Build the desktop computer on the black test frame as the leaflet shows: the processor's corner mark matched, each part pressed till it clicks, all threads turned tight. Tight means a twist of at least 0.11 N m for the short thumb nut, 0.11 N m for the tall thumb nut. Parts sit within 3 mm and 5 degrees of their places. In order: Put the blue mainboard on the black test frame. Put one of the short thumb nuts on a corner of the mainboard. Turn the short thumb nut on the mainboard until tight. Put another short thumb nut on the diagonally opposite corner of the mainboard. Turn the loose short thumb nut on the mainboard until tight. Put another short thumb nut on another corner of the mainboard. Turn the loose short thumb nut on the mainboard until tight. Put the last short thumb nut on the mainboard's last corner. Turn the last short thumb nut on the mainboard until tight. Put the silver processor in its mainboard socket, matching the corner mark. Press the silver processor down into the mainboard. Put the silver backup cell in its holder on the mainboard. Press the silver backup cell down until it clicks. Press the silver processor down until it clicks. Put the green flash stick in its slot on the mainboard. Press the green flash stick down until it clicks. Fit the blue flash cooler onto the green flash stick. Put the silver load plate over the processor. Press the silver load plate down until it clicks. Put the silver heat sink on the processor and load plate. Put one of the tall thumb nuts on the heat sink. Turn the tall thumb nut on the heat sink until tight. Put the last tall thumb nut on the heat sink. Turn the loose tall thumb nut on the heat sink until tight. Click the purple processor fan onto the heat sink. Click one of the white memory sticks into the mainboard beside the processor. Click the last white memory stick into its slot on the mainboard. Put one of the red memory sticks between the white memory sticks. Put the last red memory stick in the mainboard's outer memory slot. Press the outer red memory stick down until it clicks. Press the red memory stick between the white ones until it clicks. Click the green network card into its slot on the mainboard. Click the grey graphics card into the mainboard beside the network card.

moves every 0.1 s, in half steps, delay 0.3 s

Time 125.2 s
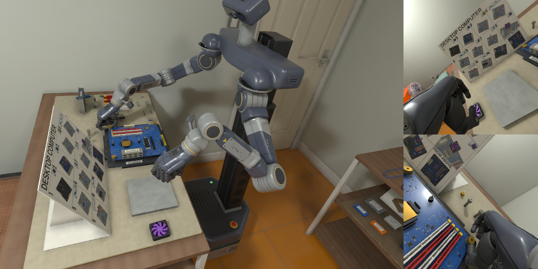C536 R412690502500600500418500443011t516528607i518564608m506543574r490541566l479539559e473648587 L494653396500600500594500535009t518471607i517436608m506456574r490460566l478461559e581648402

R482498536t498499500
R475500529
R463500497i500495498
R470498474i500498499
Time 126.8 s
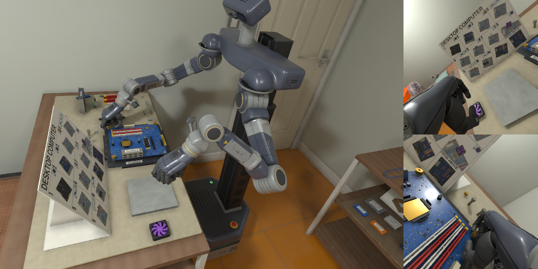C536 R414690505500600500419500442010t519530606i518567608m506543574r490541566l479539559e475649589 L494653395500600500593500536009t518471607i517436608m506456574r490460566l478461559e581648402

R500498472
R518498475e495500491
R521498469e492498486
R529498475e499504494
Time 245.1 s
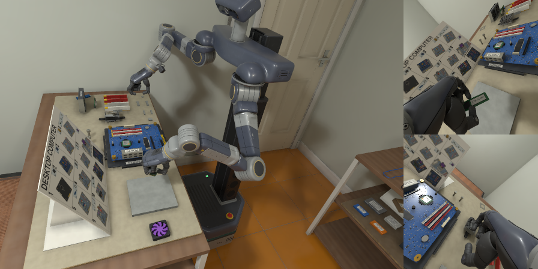C536 R442653529500600500410501457017t517524606i517570608m507543574r490540566l479539559e461597619 L485668412500600500599500483009t517470607i518438608m507455565r490458557l478459552e573656422

B499501531
B500501525
B500500519
B500500513
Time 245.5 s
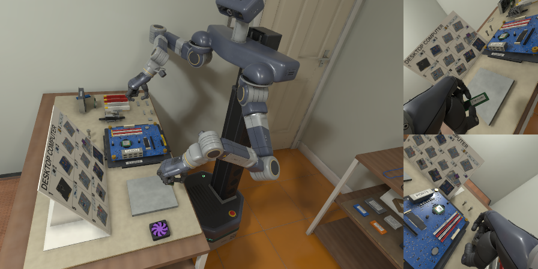C536 R444653515500600500415501447017t517524606i517570608m507543574r490540566l479539559e451597607 L499668405500600500600500494009t517470607i518438608m507455565r490458557l478459552e586656424

B500500507
hold
hold
hold
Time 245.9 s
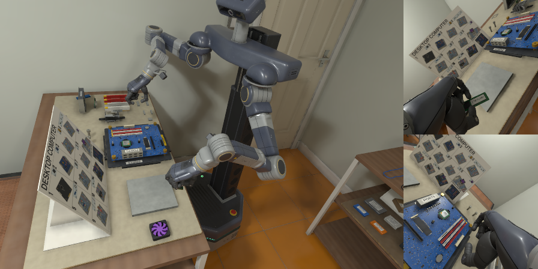C536 R445653510500600500417501444017t517524606i517570608m507543574r490540566l479539559e448597603 L505668402500600500600500499009t517470607i518438608m507455565r490458557l478459552e591656426

hold
R501490502 L495500515500498500500
R499478503 L484502531501496502500
R493462511 L468504556501492502500
R480452526 L457506580503488501500
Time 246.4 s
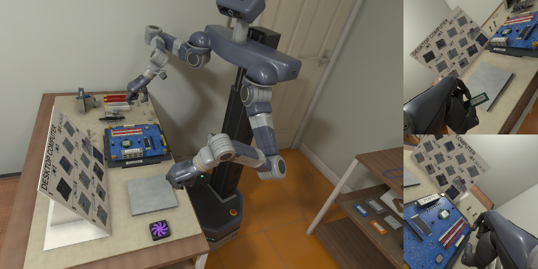C536 R445652510500600500417501444017t517524606i517570608m507543574r490540566l479539559e448597603 L504668403500600500600500499009t517470607i518438608m507455565r490458557l478459552e591656426

R460472550 L451508593503486501500
R443500572e562518577 L448508599502486503500e464520514
R435520581e571528576 L446508600502484503500e460518510
R434528580e569534564 L446508600504484502500e450516509
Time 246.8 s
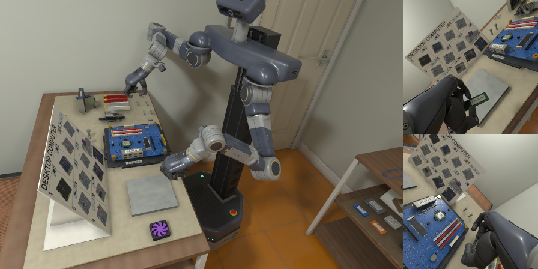C536 R440645516500600500417500444017t517524606i517570608m507543574r490540566l479539559e454595610 L495670419499600502600501508009t517470607i518438608m507455565r490458557l478459552e585661429

R438528572e559532548 L447510597504486502500e441512507
R446524565e548526534 L447510597502486503500e434510507
R462518546e531518521 L447508597502484503500e428506508
R477510528e518510510 L447508597504484502500e422500510
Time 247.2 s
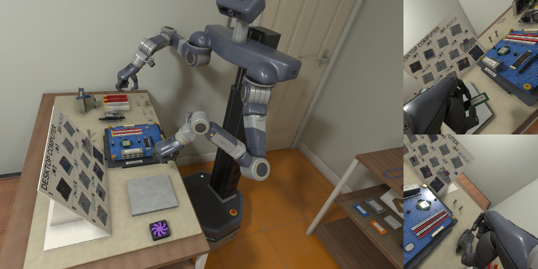C536 R425650534501600500417501444017t517524606i517570608m507543574r490540566l479539559e469602624 L483672441497600504598502519009t517470607i518438608m507455565r490458557l478459552e574664432

R491504512501500502500 L447510597504484502500e417496513
L448512596504484502500e414494519
L451516593505486504500e419494525
R503496501 L455526585503488505500e434496530
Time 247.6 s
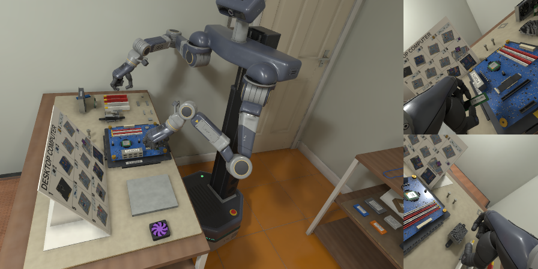C536 R419653541500600500418500443017t517524606i517570608m507543574r490540566l479539559e474604627 L471674463495600505595503531009t517470607i518438608m507455565r490458557l478459552e557665434

L471542560502490503500
L485554533
L497546514
L502528503
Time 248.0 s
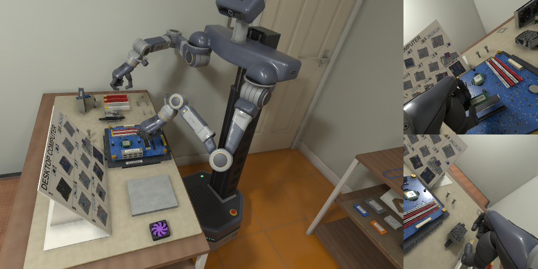C536 R419653541500600500417500443017t517524606i517570608m507543574r490540566l479539559e474604627 L462680481493600507592504540009t517470607i518438608m507455565r490458557l478459552e543664440

L502512499
hold
hold
hold
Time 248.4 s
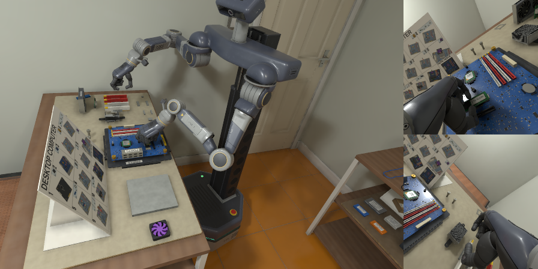C536 R419653541500600500418500443017t517524606i517570608m507543574r490540566l479539559e474604627 L461688483493599507592504540009t517470607i518438608m507455565r490458557l478459552e546666443

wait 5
R503498498 L503500498
hold
R503498498
hold
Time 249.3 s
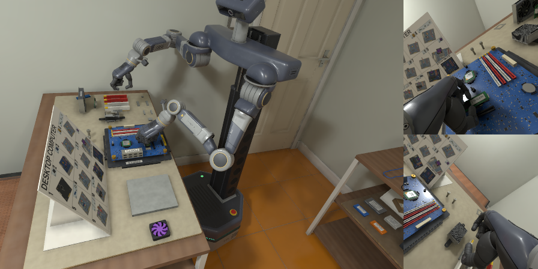C536 R419653541500600500417500444017t517524606i517570608m507543574r490540566l479539559e474604627 L461688483493599507592504540009t517470607i518438608m507455565r490458557l478459552e546667443

hold
L503500498501500497500
L503502498
L501504497501500497500t500496497i501505498
L501508497502500496500
L502506499
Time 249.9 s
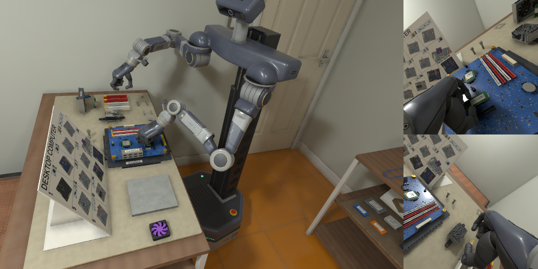C536 R419653541500600500417500444017t517524606i517570608m507543574r490540566l479539559e474604627 L461688482494600507592503540009t517470607i518438608m507455565r490458557l478459552e546666443

L502504499
hold
hold
hold
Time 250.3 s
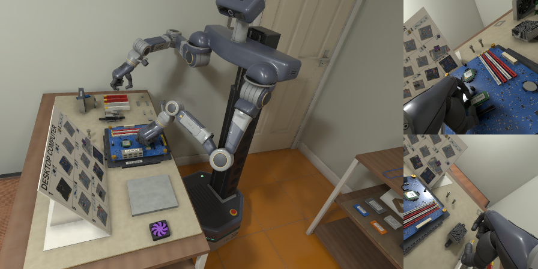C536 R419653541500600500417500444017t517524606i517570608m507543574r490540566l479539559e474604627 L461689482496600509592501540008t517470606i518437608m507455565r490458557l478459552e546666443

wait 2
Lt500498499i500503499
Lt499500500i500501500
Lt500502500i500498500
Lt500503500i500497500
Lt500504500i500496500
hold
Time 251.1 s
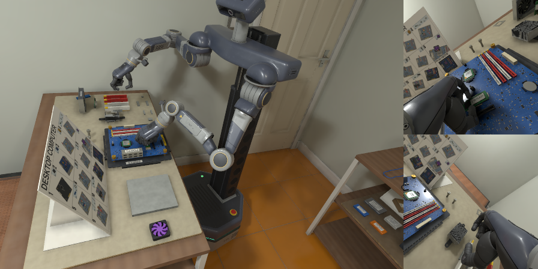C536 R419653541500600500417500444017t517524606i517570608m507543574r490540566l479539559e474604627 L461689482496600509592501540009t517470606i518437608m507455565r490458557l478459552e546666443

hold
Lt500503501
L505498501t499503502
L505490501t499503502
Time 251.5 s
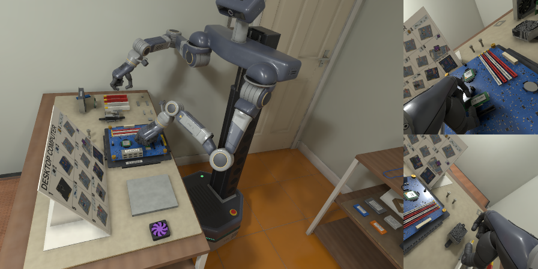C536 R419653541500600500417500444017t517524606i517570608m507543574r490540566l479539559e474604627 L461689482496600509592501540013t518472605i518433608m507455565r490458557l478459552e546666443

L503488501
Lt499500500i500499500m500501502r500501502l500500501
Lt500498499i499500499m500501505r500501504l501502503
Lm500500506l501503503
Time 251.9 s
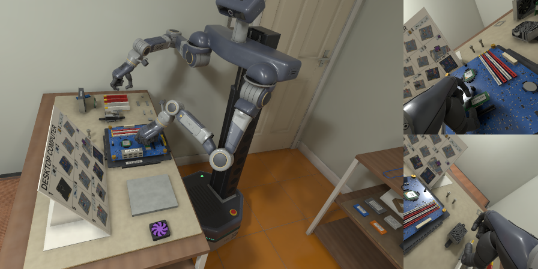C536 R419653541500600500417500444017t517524606i517570608m507543574r490540566l479539559e474604627 L461688482496600509592501540016t517475607i518433608m507455565r490458557l478459552e545666442

Lm500500506l501502503
Lm500500504r500500502
Lm500501503r500500502l501500502
Lr500500502
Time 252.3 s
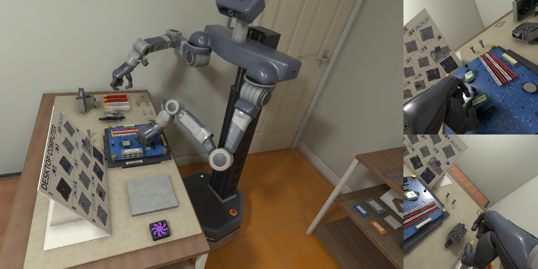C536 R419653541500600500417500444017t517524606i517570608m507543574r490540566l479539559e474604627 L461688482496600508592501540014t517473606i517433607m507456571r490459561l479462556e545666442

Lr500500502l500500502
Lr500500502
Lr500500502
Lt501495500i501505500r500501502l500499501
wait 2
Li500505500
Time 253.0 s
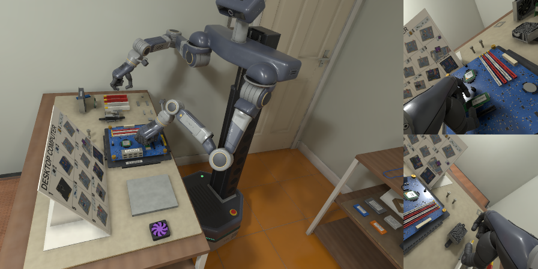C536 R419653541500600500417500444017t517524606i517570608m507543574r490540566l479539559e474604627 L461688482496600508592501540013t517473606i517433607m507457574r490459565l478462559e545666442

Lt500499500
Lt500498500i500505500
Lt500497500
Lt500496500
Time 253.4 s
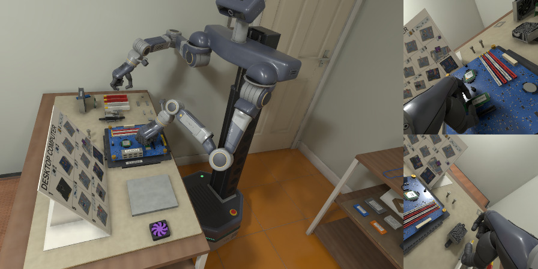C536 R419653541500600500417500444017t517524606i517570608m507543574r490540566l479539559e474604627 L461688482496600508592501540004t518468606i518440608m507457574r490460566l478461559e545666442

Li500501500
Lt500501500
Lt500496497i501507497m500500499r500500499l501500499
Lt500498500i500501500m499500500r500499500l501500500
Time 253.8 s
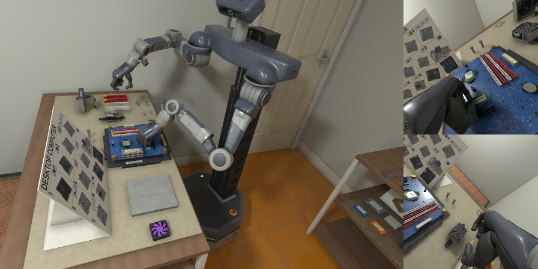C536 R419653541500600500417500444017t517524606i517570608m507543574r490540566l479539559e474604627 L461688482496600508592501540000t518464606i518443608m507457574r490460566l478461559e545666442

Lt501495498i501505498m500500499r500500499
Lt500500501i500497501m500500501r500500501
L501498502496500498500
L500500504490500495500i499497501
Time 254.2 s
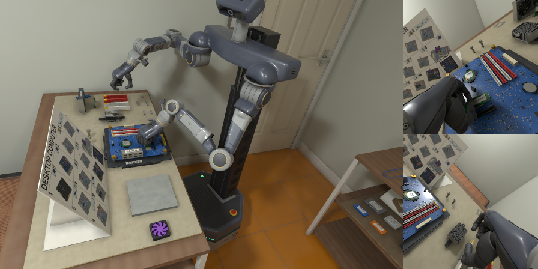C536 R419653541500600500417500444017t517524606i517570608m507543574r490540566l479539559e474604627 L461688482496600508592501540000t518461605i519447607m506457573r490460566l479461559e545666442

L500504504488500496500
L500512504491500496500
L501520502493500497500e493496500
L505526501i500499501e503500498
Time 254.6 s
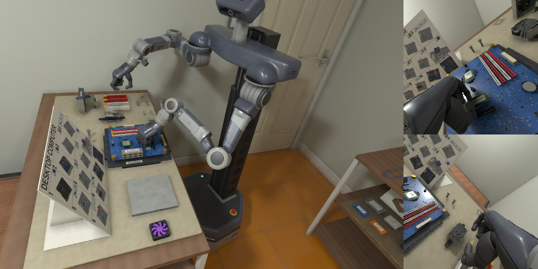C536 R419653541500600500417500444017t517524606i517570608m507543574r490540566l479539559e474604627 L461688483498600503592500540000t518462606i519444607m506457574r490460567l479461559e541665443

L505534501t500500501
L507538503t500498500i500501501m500500499r500500499
L507540503t501491497i501508498m500500497r500500497l500500498
Lt502483492i503515493l500500497
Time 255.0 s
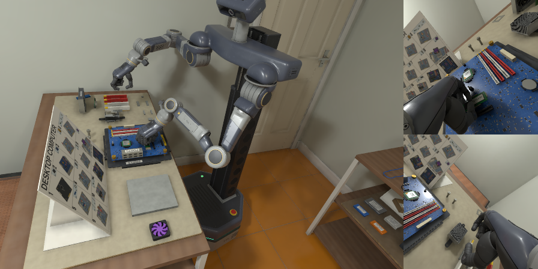C536 R420653541500600500417500444017t517524606i517570608m507543574r490540566l479539559e474604627 L460690483498600500592502540000t518462604i519445605m506457574r490460567l479461559e541664442

Lt504478486i505521488m500500497r500500497
Lt504481488i504519490m500500497r500500497l501499497
Lt503483490i503517492m500500497r500500497
L510534505t503485491i503515493
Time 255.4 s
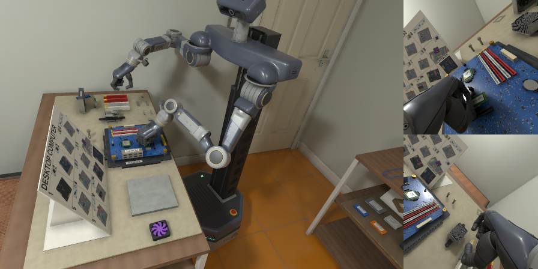C536 R419653541500600500417500443017t517524606i517570608m507543574r490540566l479539559e474604627 L460690482498600500591502541000t518458602i520446603m507457571r490460563l479461557e541664443

L510528505t501494498i501507499m500500502r500500501l501500502
L508518505t500505503i499497503r500500502l501501503
L507502503t500509505i499493505
L507484503t500511505i498492505m500500502r500500502l500500502
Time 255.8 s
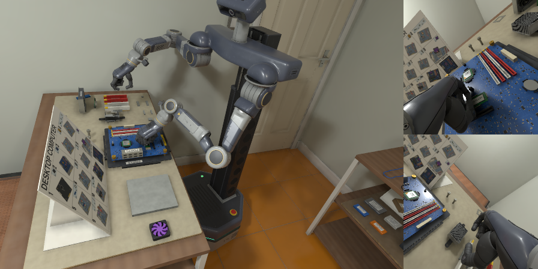C536 R419653541500600500417500444017t517524606i517570608m507543574r490540566l479539559e474604627 L460690482498600500591502541000t518458602i520446603m507457569r490460561l479460555e541664443

L504470502t500510504i498491505m500500502r500500502l500500502
L503468501t500504501i499497501m500500502r500500502
L503476501t500499500i500501500m499500502l500500501
L502486499r500500501
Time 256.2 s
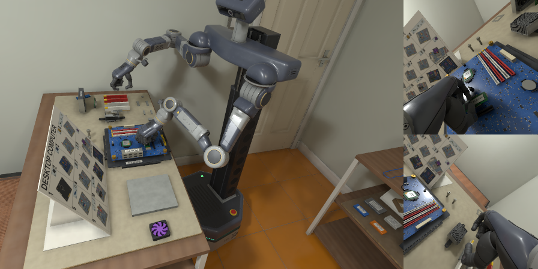C536 R419653541500600500417500444017t517524606i517570608m507543574r490540566l479539559e474604627 L460687483500600500592500540005t518468607i518439608m507457572r490460564l479461558e539663442

hold
hold
hold
hold
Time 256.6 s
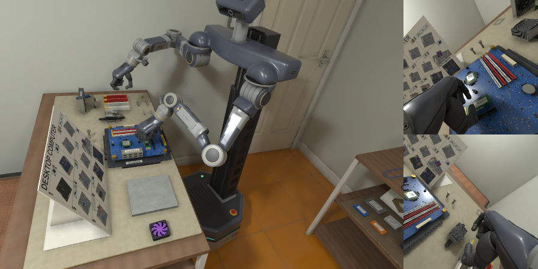C536 R419653541500600500417500444017t517524606i517570608m507543574r490540566l479539559e474604627 L460684483500600500592500540003t518467607i518439608m506457574r490460566l479461559e537662442

hold
R491504508498506501500t500498500i500502500 L503486498
R472510519498516501500 L505470497
R446520535497532499500 L514450485e488482484
R424530548496546500500 L526434466500498500500e495480473
R412536555494552501500 L545442435500496500500e527494467
R407538558495554503500 L563460411502494499500e561510466
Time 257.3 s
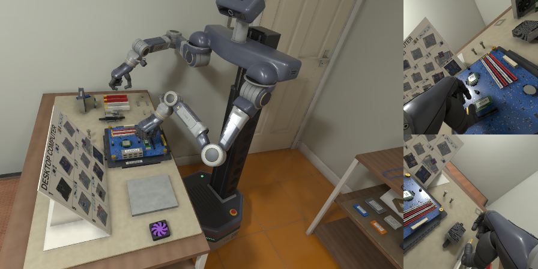C536 R415654544500600499413500451020t517523606i517571608m507543574r490540566l479539559e474606627 L461680482500600500592500540003t518467607i518439608m506457574r490460566l479461559e536660441

R405538559497556502500 L573472400502492499500e579516469
R403536560496558500500 L574476397500494500500e583516476
R404538562494558501500 L572478398499494498500e585514482
R403540560495558503500 L572478398499494498500e583510490
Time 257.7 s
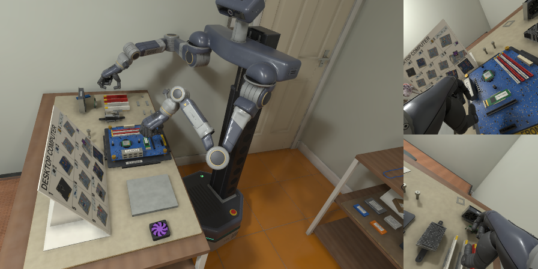C536 R394663556499600495401498489020t517522606i517572608m507543574r490540566l479539559e469612624 L471668467500600500590500543003t518467607i518439608m506457574r490460566l479461559e547661433

R402538561497556502500 L575478399499494498500e580506494
R403538560497556502500 L574478397500492500500e573504498
R408536557497554502500 L574476397500492500500e567500499
R418538549497550502500 L574476397499494498500e560496499
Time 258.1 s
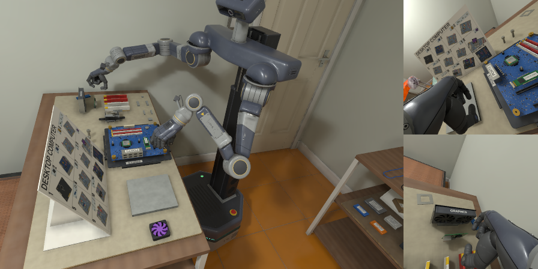C536 R373672570496600492405499532020t517522606i517572608m507543574r490540566l479539559e460617615 L487663444500600500588500547003t518467607i518439608m506457574r490460566l479461559e566664431

R442550535497536502500 L574476397499494498500e554490496
R467560520499522503500 L572478398500492500500e548488494
R487546510 L570478402500492500500e541486491
R497526502 L565480410500494500500e535482488
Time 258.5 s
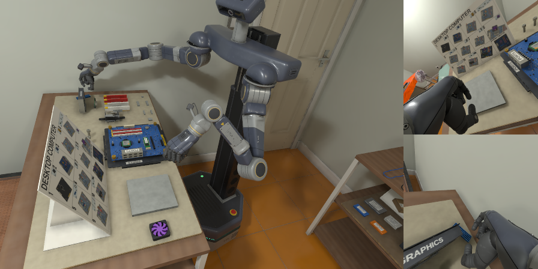C536 R354681582493599491424500565020t517522606i517572608m507543574r490540566l479539559e449621601 L502658421500600500586500552003t518467607i518439608m506457574r490460566l479461559e580663431

R500510500 L549484433
R503502498500500500500 L532490460500498500500
L515496482
L506498494
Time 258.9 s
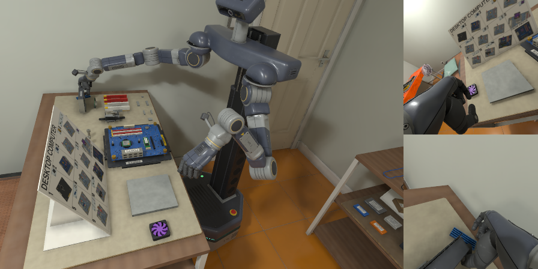C536 R350690585491599491428500570020t517522606i517572608m507543574r490540566l479539559e448624597 L516654400500600500583500556003t518467607i518439608m506457574r490460566l479461559e587660429

hold
hold
hold
hold
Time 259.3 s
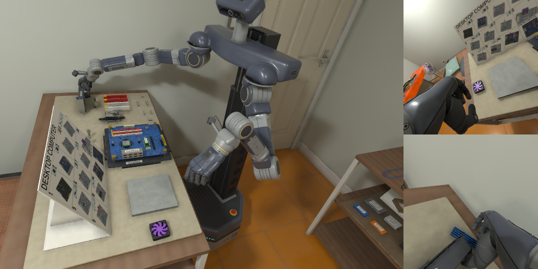C536 R351691584492599491428500570020t517522606i517572608m507543574r490540566l479539559e448624597 L519653396500600500583500556003t518467607i518439608m506457574r490460566l479461559e588659428

hold
R500502500
R500504500
R499510498498498501500
R499516498498496501500
R499520498
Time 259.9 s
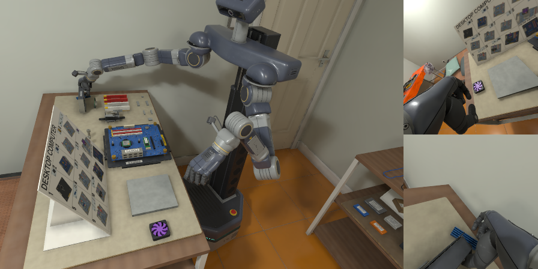C536 R350691584492599491428500570020t517522606i517572608m507543574r490540566l479539559e448625596 L519653397500600500583500556003t518467607i518439608m506457574r490460566l479461559e588659428

R500520500
R503514501
R502508499
R503502501
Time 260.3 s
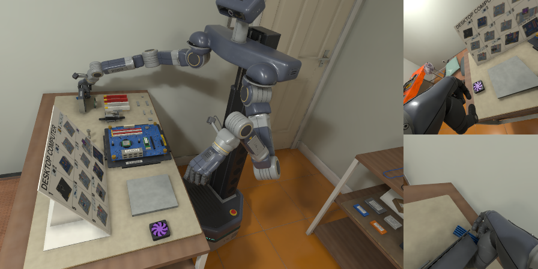C536 R350696584491599491427500568020t517522606i517572608m507543574r490540566l479539559e447627595 L519653397500600500583500556003t518467607i518439608m506457574r490460566l479461559e588659428

hold
R503498501
hold
hold
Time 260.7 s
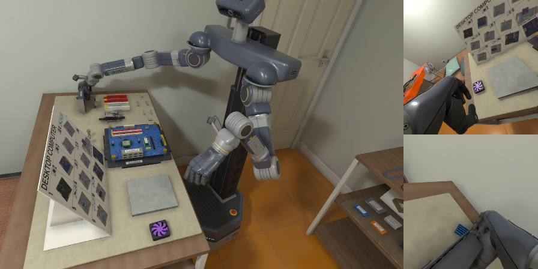C536 R350697584491599491427500568020t517522606i517572608m507543574r490540566l479539559e448627594 L519653397500600500583500556003t518467607i518439608m506457574r490460566l479461559e588659428

Rt500505500i500494500
hold
Ri501494500
Ri501494500
Ri501494500
Rt501502500i501494500
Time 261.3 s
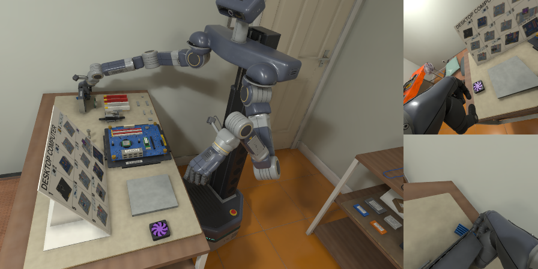C536 R350697584491599491427500568013t517527606i517566608m507543574r490540566l479539559e448627594 L519653397500600500583500556003t518467607i518439608m506457574r490460566l479461559e588659428

Rt500499500i500499499
Rt500503499i500497498m500500499r500500499l500500499
Rt500506497i501495496m500500497r500500497l500500497
Rt500507497i501493496l501500497
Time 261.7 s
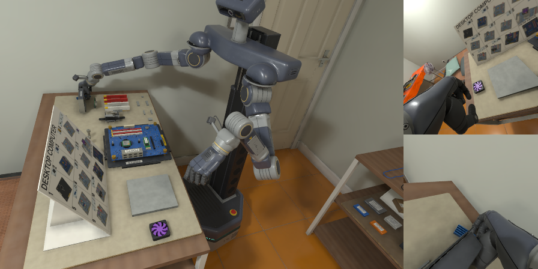C536 R350697584491599491427500568010t517527607i518561609m507543574r490540566l479539559e447627594 L519653397500600500583500556003t518467607i518439608m506457574r490460566l479461559e588659428

R503494501m500500497r500500497
R503486501t501507497i502490496m500500497r500500497l501501498
R503470501m500500497l500500498
R503456501m500500497r500500497l500500498
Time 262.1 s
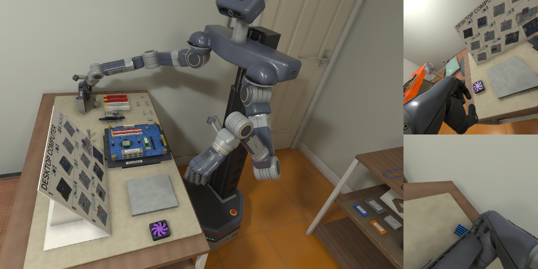C536 R350697584491599490427500568008t517529606i518562608m507543571r490540563l479539557e448627594 L519653397500600500583500556003t518467607i518439608m506457574r490460566l479461559e588659428

R503454501m500500497r500500497l500500498e497474511
R503464501
R502478499m500500497r500501498l500501498
hold
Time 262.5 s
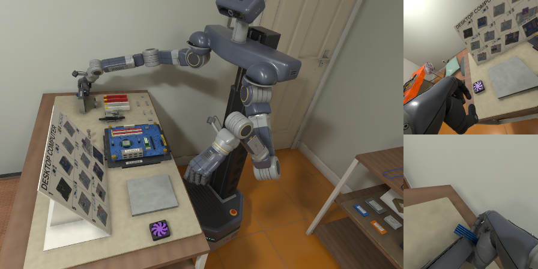C536 R350689584491599491427500568008t518530607i518562609m507543567r491540560l479539554e448624597 L519653397500600500583500556003t518467607i518439608m506457574r490460566l479461559e588659428

hold
Rm500501498r499501499l500501499
hold
hold
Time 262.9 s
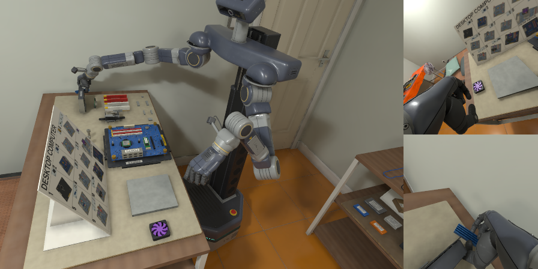C536 R350686584491599491427500568008t518530607i518562609m507544563r490541557l479541552e448622598 L519653397500600500583500556003t518467607i518439608m506457574r490460566l479461559e588659428

Rt499506496r500501499l500501499
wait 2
Re500510496
Re502526492
Re507538489
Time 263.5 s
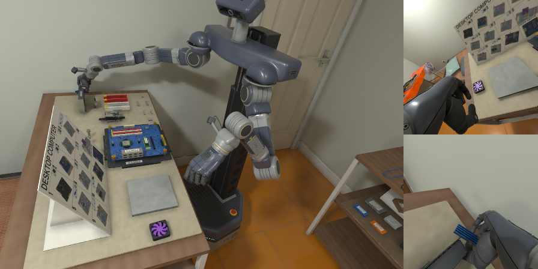C536 R350687584491599491427500568009t517530607i518562609m507544563r490542556l478542551e448622598 L519653397500600500583500556003t518467607i518439608m506457574r490460566l479461559e588659428

R503496501e507542484
Re505540481
Re505538478
Re504536476
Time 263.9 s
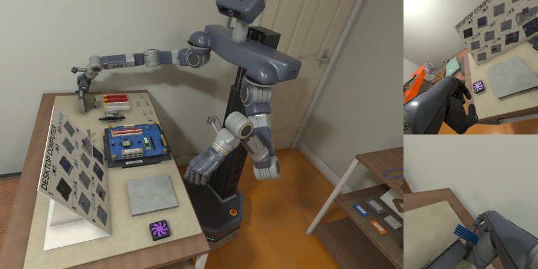C536 R350686584492599490427500568009t517530607i518562609m507544563r490542556l478542551e449629596 L519653397500600500583500556003t518467607i518439608m506457574r490460566l479461559e588659428

Re505534474
R500498500e503532470
Re504530467
Re504528467
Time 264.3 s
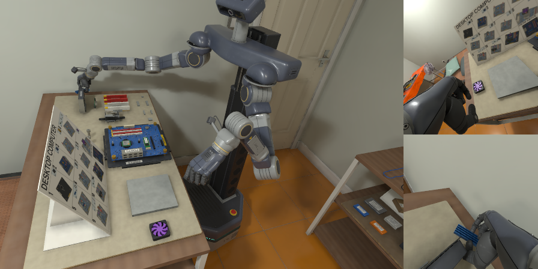C536 R350686584492599490427500568009t517530607i518562609m507544563r490542556l478542551e451638591 L519653397500600500583500556003t518467607i518439608m506457574r490460566l479461559e588659428

Re504524467
Re503520466
Re502518464
Re501516462
